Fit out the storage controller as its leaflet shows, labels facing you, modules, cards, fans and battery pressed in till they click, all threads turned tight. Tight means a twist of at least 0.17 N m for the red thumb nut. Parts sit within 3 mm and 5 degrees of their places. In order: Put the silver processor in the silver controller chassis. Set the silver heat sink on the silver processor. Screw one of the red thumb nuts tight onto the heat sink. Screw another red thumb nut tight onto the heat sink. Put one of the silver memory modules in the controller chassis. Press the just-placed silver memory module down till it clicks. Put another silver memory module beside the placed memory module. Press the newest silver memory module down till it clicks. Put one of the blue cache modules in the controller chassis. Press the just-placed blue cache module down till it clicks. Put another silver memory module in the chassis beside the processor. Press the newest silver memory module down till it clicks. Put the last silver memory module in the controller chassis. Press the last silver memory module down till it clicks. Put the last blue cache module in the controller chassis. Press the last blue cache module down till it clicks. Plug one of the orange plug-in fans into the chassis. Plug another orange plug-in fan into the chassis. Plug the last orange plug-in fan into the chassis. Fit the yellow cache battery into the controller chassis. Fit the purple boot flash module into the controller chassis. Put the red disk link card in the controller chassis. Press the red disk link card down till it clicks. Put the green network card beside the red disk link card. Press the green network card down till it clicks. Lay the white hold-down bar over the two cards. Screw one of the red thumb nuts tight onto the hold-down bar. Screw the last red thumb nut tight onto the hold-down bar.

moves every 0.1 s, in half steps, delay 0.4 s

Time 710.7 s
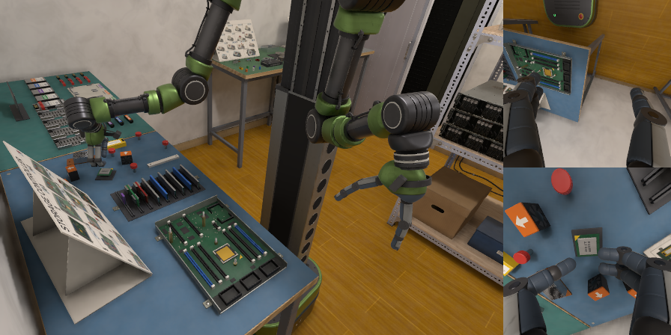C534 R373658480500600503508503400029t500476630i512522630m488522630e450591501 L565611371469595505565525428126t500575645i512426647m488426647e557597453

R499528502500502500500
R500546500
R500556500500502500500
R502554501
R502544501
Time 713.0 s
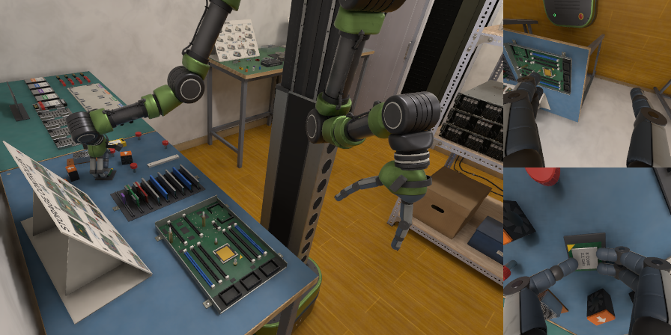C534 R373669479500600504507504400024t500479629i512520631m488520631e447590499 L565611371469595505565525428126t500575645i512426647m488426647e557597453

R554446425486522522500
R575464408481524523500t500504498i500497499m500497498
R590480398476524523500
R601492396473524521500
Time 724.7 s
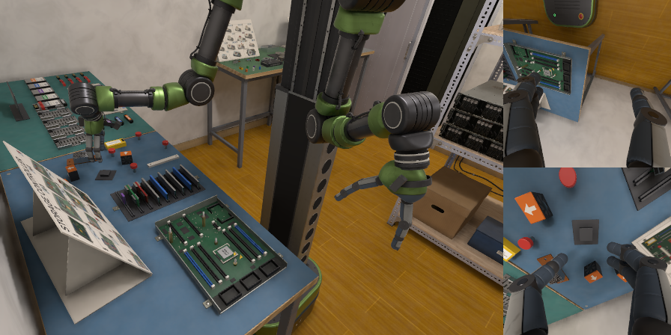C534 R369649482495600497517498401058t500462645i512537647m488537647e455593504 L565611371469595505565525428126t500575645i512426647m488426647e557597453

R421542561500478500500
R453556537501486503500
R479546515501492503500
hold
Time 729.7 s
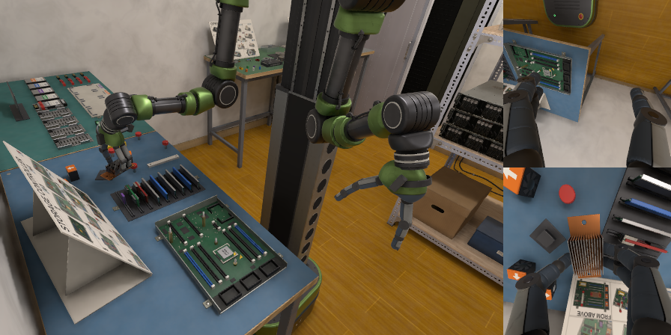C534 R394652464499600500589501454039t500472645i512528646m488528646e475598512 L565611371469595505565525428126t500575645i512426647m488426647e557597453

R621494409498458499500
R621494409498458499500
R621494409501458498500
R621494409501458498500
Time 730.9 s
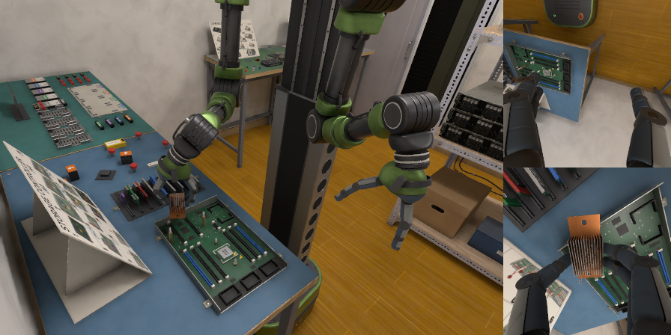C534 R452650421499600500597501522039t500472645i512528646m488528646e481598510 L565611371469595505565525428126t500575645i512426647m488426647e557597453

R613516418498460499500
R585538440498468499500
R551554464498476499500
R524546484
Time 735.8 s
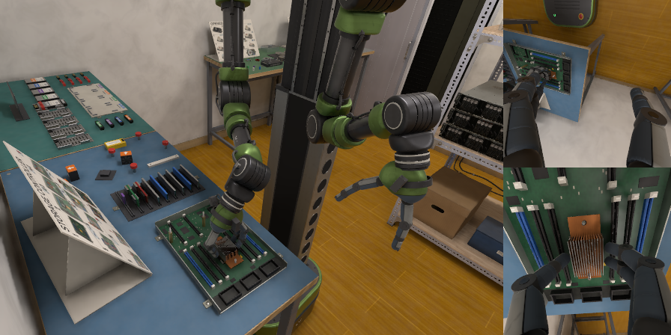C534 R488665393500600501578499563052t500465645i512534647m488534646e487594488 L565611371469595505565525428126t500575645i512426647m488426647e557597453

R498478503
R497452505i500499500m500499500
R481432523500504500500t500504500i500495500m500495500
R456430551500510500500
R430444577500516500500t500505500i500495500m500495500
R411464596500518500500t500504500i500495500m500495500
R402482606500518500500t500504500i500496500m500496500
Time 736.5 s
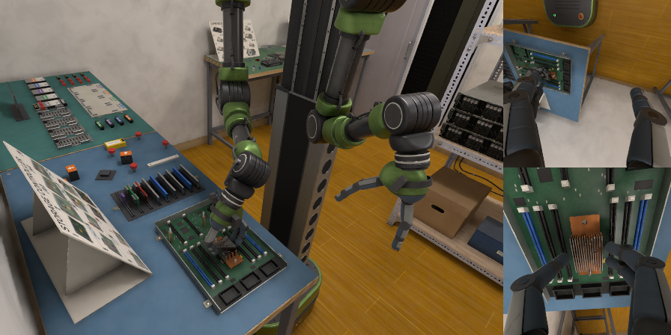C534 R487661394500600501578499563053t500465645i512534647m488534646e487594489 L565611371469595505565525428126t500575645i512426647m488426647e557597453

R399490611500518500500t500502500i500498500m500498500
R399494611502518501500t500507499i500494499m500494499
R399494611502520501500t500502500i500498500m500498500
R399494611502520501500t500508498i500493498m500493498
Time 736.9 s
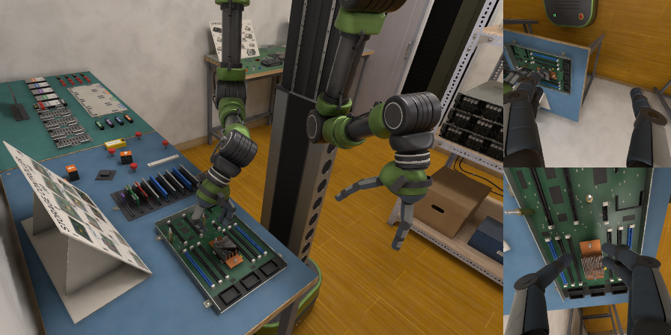C534 R476652405500600501582499557042t500470645i512529647m488528646e484597499 L565611371469595505565525428126t500575645i512426647m488426647e557597453

R397496610499520502500t500498501i500501501m500502501
R399496611499518502500
R399496611499518502500i500504501
R399494611502518501500i500502500
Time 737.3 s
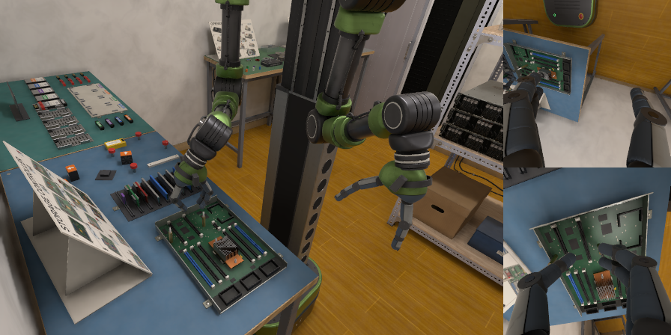C534 R459651422501600501588499548033t500475645i512524646m488524646e482599514 L565611371469595505565525428126t500575645i512426647m488426647e557597453

R400494610502518501500
R399494609501518503500
R399496609501518503500
R397496610501520503500
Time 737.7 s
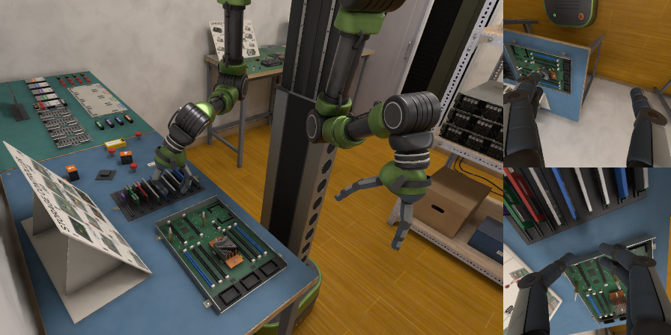C534 R442651440501600500592499538036t500473645i512525647m488526647e485598527 L565611371469595505565525428126t500575645i512426647m488426647e557597453

R399496611501520503500
R399496611501518503500
R399496609502518501500
R400502607502518501500
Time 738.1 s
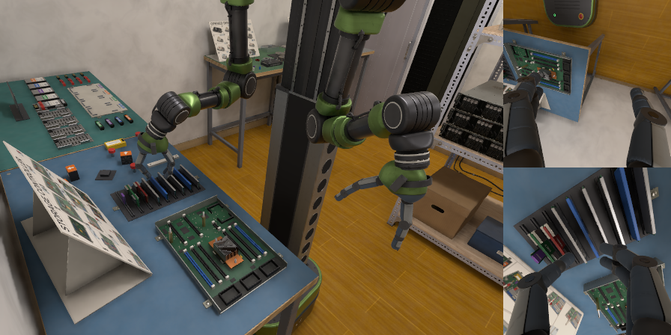C534 R426650457501600500596499529036t500473646i512526647m488526647e491597532 L565611371469595505565525428126t500575645i512426647m488426647e557597453

R401514605502518501500
R419532588502516501500
R444552559501512503500
R473552532
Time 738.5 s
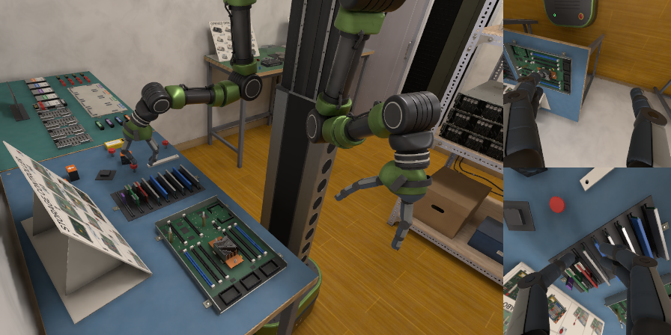C534 R409650474501600500598499519036t500473646i512526647m488526647e496597529 L565611371469595505565525428126t500575645i512426647m488426647e557597453

R489536514
hold
R501504503500502500500
R502500501
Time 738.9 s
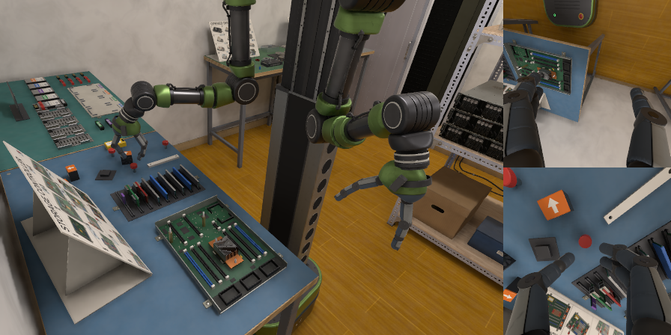C534 R396655487501600500599499510036t500473646i512526647m488526647e493598523 L565611371469595505565525428126t500575645i512426647m488426647e557597453

hold
hold
hold
R502500501
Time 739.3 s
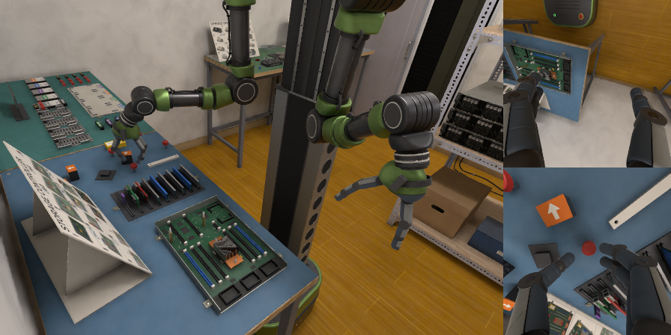C534 R396658488500600500600500509036t500473646i512526647m488526647e493598522 L565611371469595505565525428126t500575645i512426647m488426647e557597453

R502508501
R503518502499500502500
R503528502
R503532502t500504500i500496500m500495500
R502526501t500505500i500495500m500494500
R502518501t500505500i500495500
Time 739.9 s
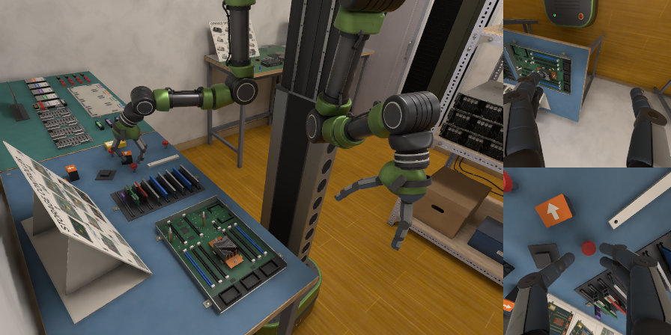C534 R396659488500600500600500509036t500473646i512526647m488526647e493598522 L565611371469595505565525428126t500575645i512426647m488426647e557597453

Rt500505500i500495500m500494500
R502506501t500505500i500495500m500494500
Rt500505500i500495500m500494500
Rt500505500i500495500m500494500
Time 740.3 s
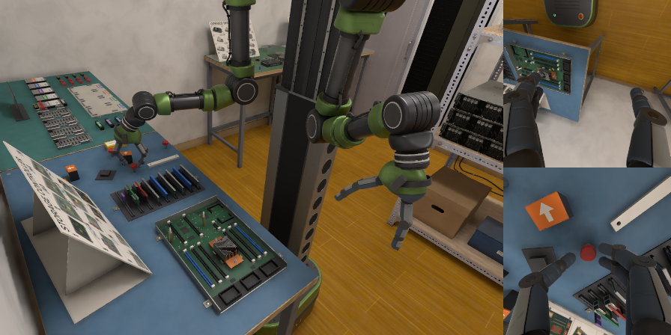C534 R396663488500600500600500509031t500475646i512524647m488523647e493598522 L565611371469595505565525428126t500575645i512426647m488426647e557597453

Rt500501500i500495500m500499500
Rt500503499i500498499m500497499
Rt500506497i500496498m500495497
Rt500509496i500495497m500493497
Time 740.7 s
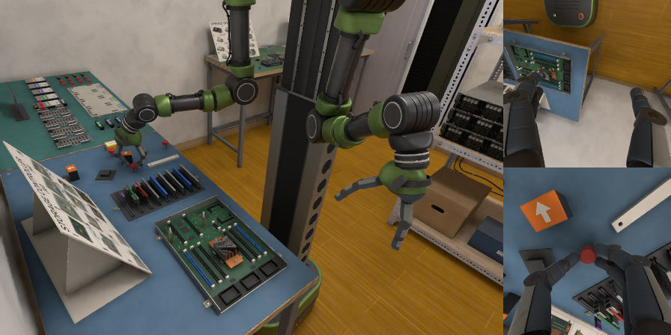C534 R396665488500600500600500509020t500481646i512518647m488517647e493598522 L565611371469595505565525428126t500575645i512426647m488426647e557597453

Rt500507497i500496498m500495498
Rt500506498i500495498m500494498
R499500502
hold
Rt500506498
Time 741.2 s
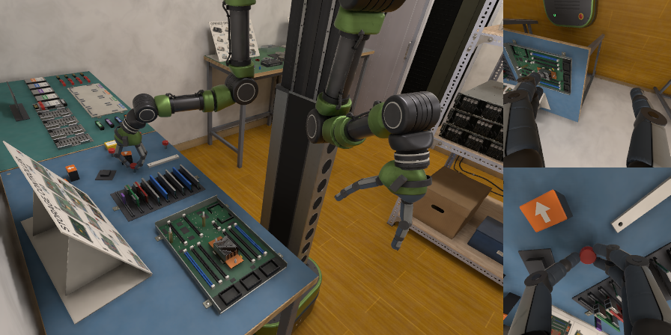C534 R396665488500600500600500509017t500482645i512517646m488516647e493598522 L565611371469595505565525428126t500575645i512426647m488426647e557597453

hold
Rt500507498
Ri500494499
Rm500493498
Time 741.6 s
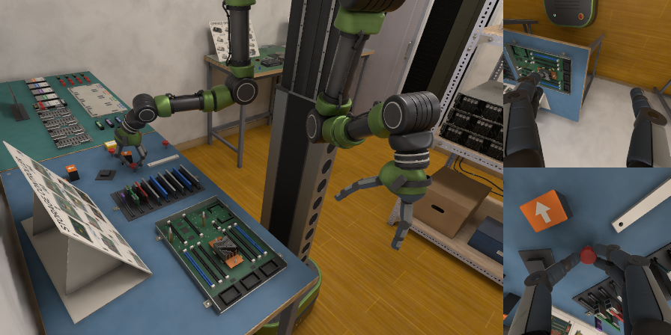C534 R396665488500600500600500509017t500482645i512517646m488516647e493598522 L565611371469595505565525428126t500575645i512426647m488426647e557597453

R502486501500498500500
R504462498500494500500i500494498
R516438486500488500500t500508498
R537420464500480500500
R561424437500474500500i500494498
R581442416500470500500t500508497i500493498
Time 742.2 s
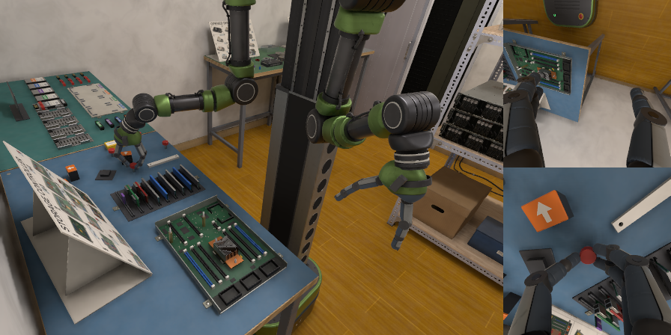C534 R396664488500600500600500509017t500482645i512517647m488515647e493598522 L565611371469595505565525428126t500575645i512426647m488426647e557597453

R594466403500468500500
R601482396500468500500
R603490392498466499500
R604494391498466499500
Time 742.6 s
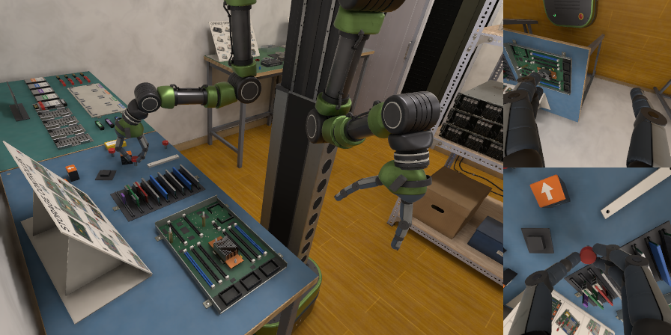C534 R402653481500600500598500520017t500483645i512517647m488515647e495597524 L565611371469595505565525428126t500575645i512426647m488426647e557597453

R604494391499466497500
R604496391499466497500
R604496391499468497500
R604496391498468499500
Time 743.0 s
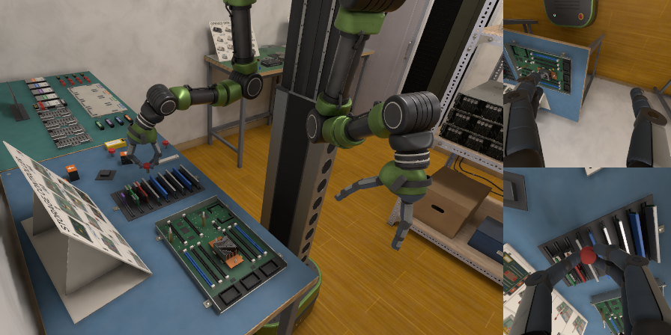C534 R418649465499600501593501538017t500483645i512517647m488516647e496597531 L565611371469595505565525428126t500575645i512426647m488426647e557597453

R604494391498468499500
R604494391498466499500
R604494391498466499500
R605494389498466499500
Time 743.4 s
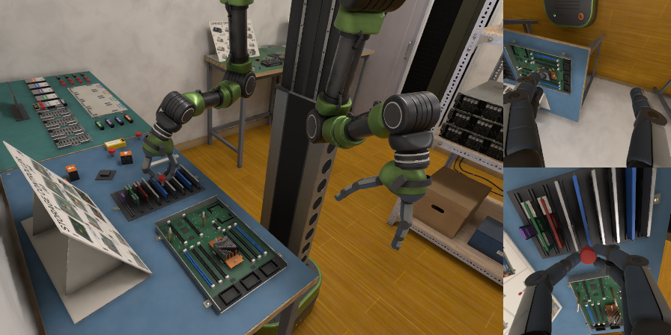C534 R435649447499600501584500554017t500483645i512517647m488516647e491597533 L565611371469595505565525428126t500575645i512426647m488426647e557597453

R605494389499466497500
R604494391499466497500
R604494391499468497500
R606494392498468499500
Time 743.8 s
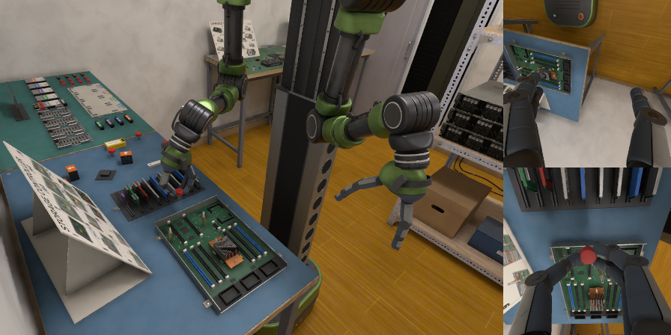C534 R451648430499600501573500569017t500483645i512517647m488516647e484598527 L565611371469595505565525428126t500575645i512426647m488426647e557597453

R606494392498466499500
R605492394498466499500
R602498394498466499500
R600510398498468499500
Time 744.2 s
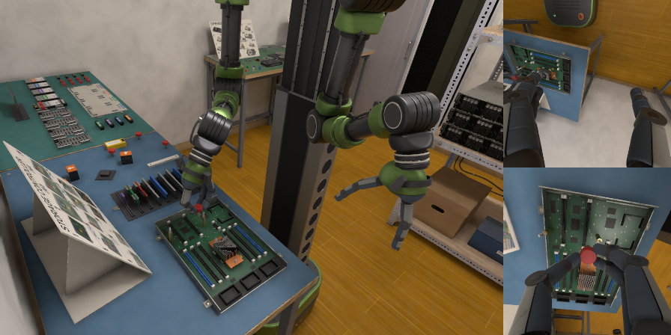C534 R468647412499600501559500581017t500483645i512517647m488516647e482598514 L565611371469595505565525428126t500575645i512426647m488426647e557597453

R585528414498472499500
R558548442498478499500
R531552470
R513538491498492499500
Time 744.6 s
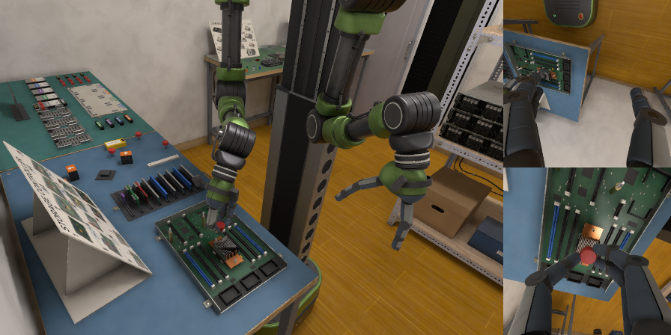C534 R485647395499600500543500591017t500483645i512517647m488516647e484597498 L565611371469595505565525428126t500575645i512426647m488426647e557597453

hold
hold
hold
hold
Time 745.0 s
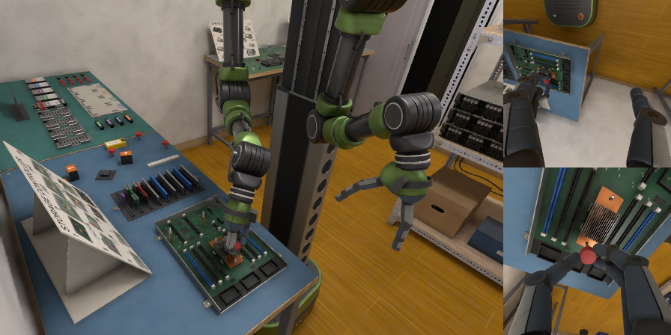C534 R495654385499600500532500595017t500483645i512517647m488516647e487593487 L565611371469595505565525428126t500575645i512426647m488426647e557597453

R500498500
R498500499
R497506501
R498514503
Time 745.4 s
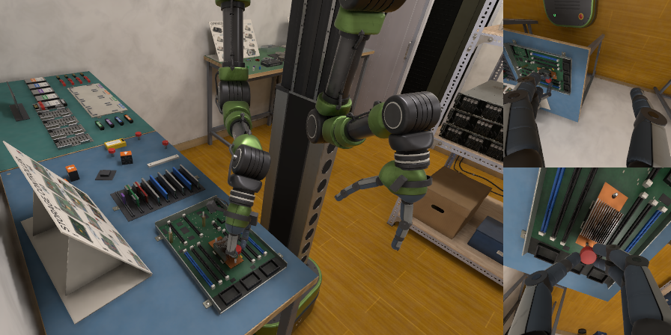C534 R495655385500600500531500595017t500483645i512517647m488516647e487593487 L565611371469595505565525428126t500575645i512426647m488426647e557597453

R500518504
R501518503
R501516503
R501514503
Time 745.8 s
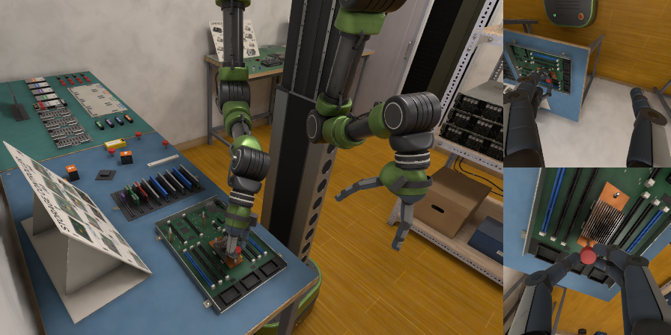C534 R495656384500600500531500595017t500483645i512517647m488516647e487593486 L565611371469595505565525428126t500575645i512426647m488426647e557597453

R499508502496502500500
R499504502492508497500
R498500503492544497500
R498500503495584497500
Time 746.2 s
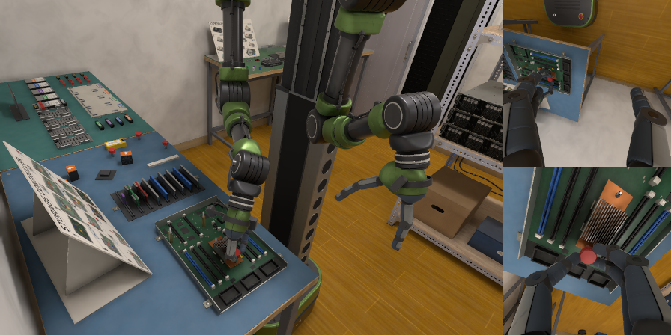C534 R495659385500600500531500595017t500483645i512517647m488516647e487593486 L565611371469595505565525428126t500575645i512426647m488426647e557597453

R498500503498618496500
R498500503499638497500t500507498i500495498m500494498
R498500503499646497500
R498500503499650497500
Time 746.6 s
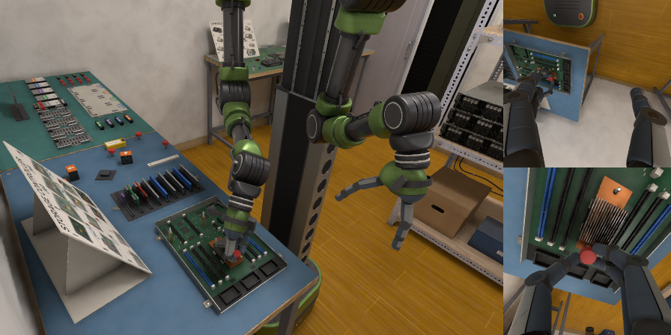C534 R495660385501600497542502591017t500482645i512516646m488515647e487593487 L565611371469595505565525428126t500575645i512426647m488426647e557597453

R500500504500650496500t500508498i500493498m500493498
R500500504500652496500
R500498504503652495500
R501498506503652495500
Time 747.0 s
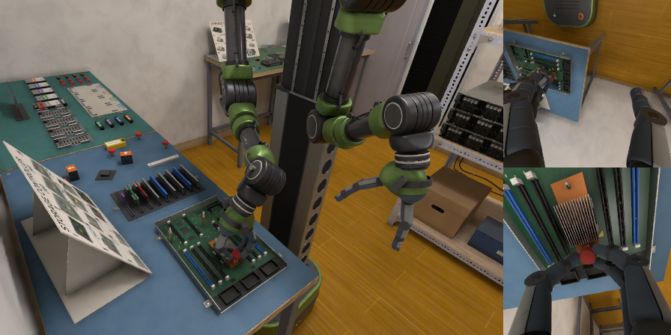C534 R495660385502600496592500539017t500482645i512516646m488515647e491589478 L565611371469595505565525428126t500575645i512426647m488426647e557597453

R502500508504650493500
R503502507504650493500m500496498
R505502508503650492500
R506502506503652492500
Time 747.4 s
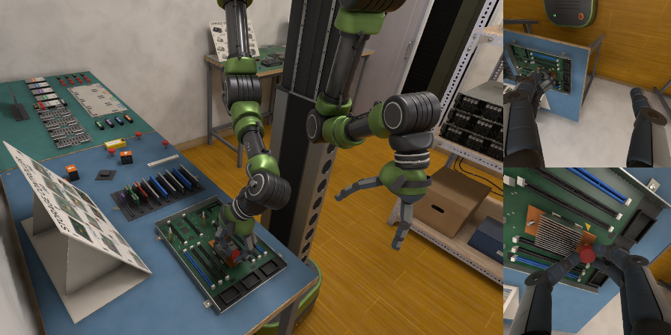C534 R494660384501600495590497457016t500483645i512516646m488513646e493580463 L565611371469595505565525428126t500575645i512426647m488426647e557597453

R505502503501652491500
R505502503501652491500
R506502502499652490500
R506500502499652490500
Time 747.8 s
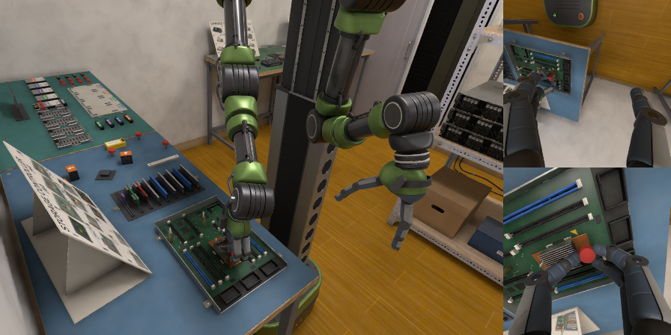C534 R494660385499600495530496405016t500482645i512517647m488514646e491570450 L565611371469595505565525428126t500575645i512426647m488426647e557597453

R504500500499652490500
R506500499499652490500
R504500498496652491500t500509497m500497499
R504498498496652491500
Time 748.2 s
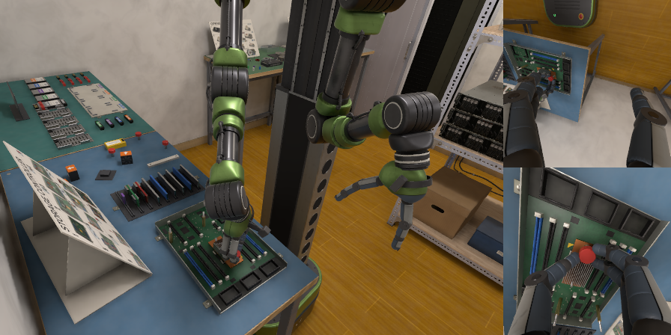C534 R495660385498600496449496414016t500482645i512516646m488513646e485572452 L565611371469595505565525428126t500575645i512426647m488426647e557597453

R502498497496652491500
R502498497496652491500
R499498497495650492500
R499498497495646492500
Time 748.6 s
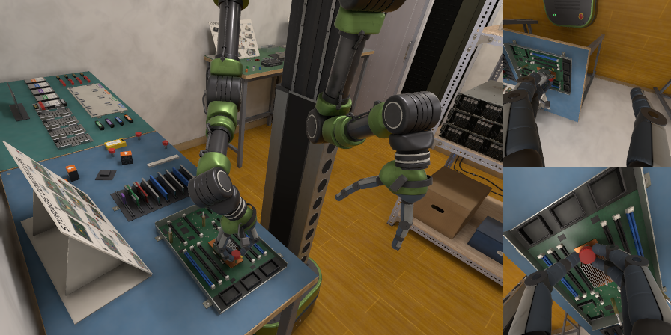C534 R495660385499600497402498480016t500482645i512516646m488513646e481583465 L565611371469595505565525428126t500575645i512426647m488426647e557597453

R499498497494614494500
R499498497493570496500
R499498497
hold
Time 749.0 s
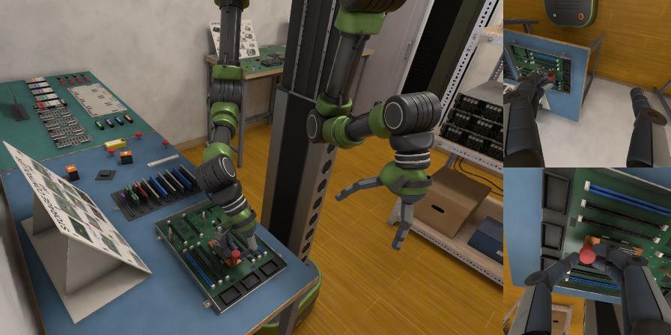C534 R495660385499600498420500559016t500482645i512516646m488514646e482591480 L565611371469595505565525428126t500575645i512426647m488426647e557597453

hold
hold
hold
R498496499t500506498i500495498m500498500
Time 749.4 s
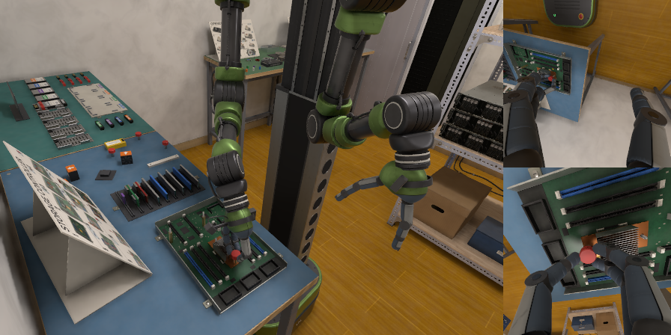C534 R495660385501600497449503586016t500482645i512516646m488514646e483594487 L565611371469595505565525428126t500575645i512426647m488426647e557597453

R498496499500492500500t500501500i500499500m500499500
R497494501499456502500t500499500i500501500m500501500
R497492501500414504500t500497500i500502500m500502500
R499492502498378503500t500496500i500503500m500504500
R502490501498358503500i500503500
R502492501498352503500m500503500
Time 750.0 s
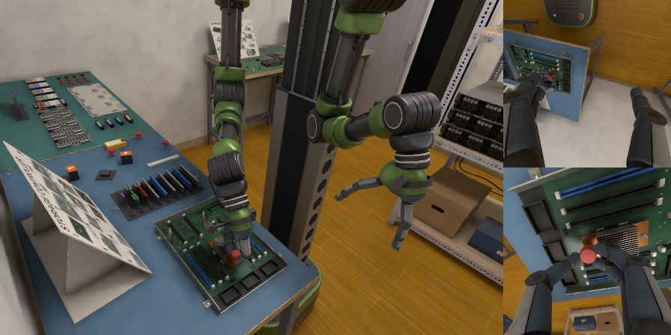C534 R495660385500600497449503586017t500482645i512517646m488515646e483594488 L565611371469595505565525428126t500575645i512426647m488426647e557597453

R503492502499350502500m500503500
R503494502499350502500i500501500
R502494504501350503500m500502500
R502494504501350503500
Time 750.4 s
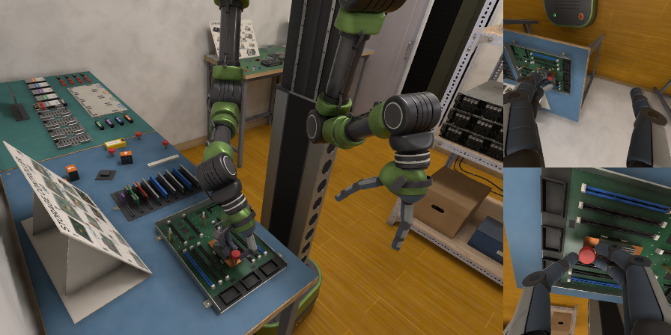C534 R495659385499600497411500546024t500478646i512520647m488517646e481591480 L565611371469595505565525428126t500575645i512426647m488426647e557597453

R500494504502350504500
R501496506502350504500m500501500
R501496506501350506500
R501496506501350506500
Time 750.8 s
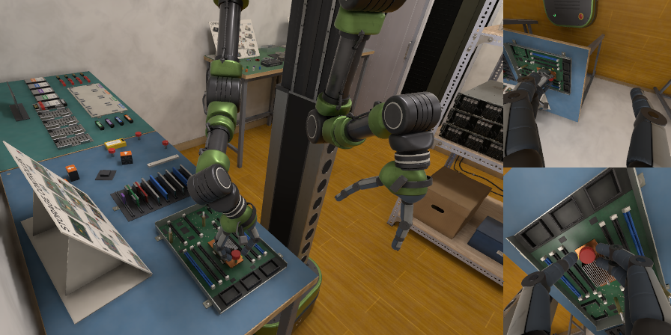C534 R495659385499600495406498466027t500477646i512521647m488520646e481583466 L565611371469595505565525428126t500575645i512426647m488426647e557597453

R501496506501348506500
R500496504501348506500
R500496504500350507500
R498496503500350507500
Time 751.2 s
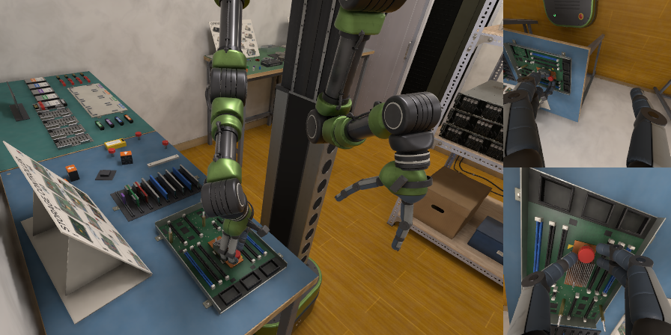C534 R495659385500600495463496407027t500477646i512521647m488521646e485572452 L565611371469595505565525428126t500575645i512426647m488426647e557597453

R497498505499350509500
R498498503499350509500
R498498503499350509500
R498498503499350509500
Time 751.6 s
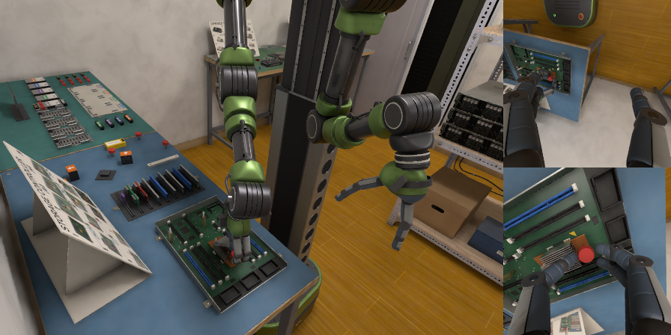C534 R495659385502600495544495410027t500477646i512521647m488521646e491571452 L565611371469595505565525428126t500575645i512426647m488426647e557597453

R498500503499350509500
R500502504499350509500
R500504504497350508500t500504500i500496500m500497500
R499504502496352507500t500506500i500495500m500496500
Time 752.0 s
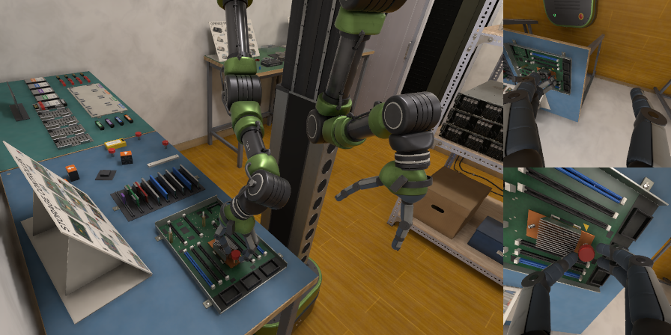C534 R495659384502600496596497473027t500477646i512521647m488521646e493581464 L565611371469595505565525428126t500575645i512426647m488426647e557597453

R499502502496356507500i500495500m500496500
R498500499494392506500t500501500i500495500m500496501
R498500499495436504500i500495500m500496500
Rt500500499i500499500m500495500
